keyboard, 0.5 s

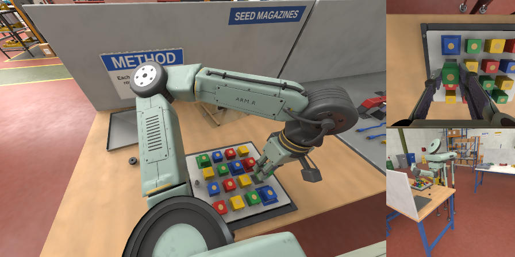R 233 393 180, 0 100 0, -97 0 -24, 33. Base. Camera 497, 0 74 68, 100 0 0

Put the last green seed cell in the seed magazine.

> f44 x6
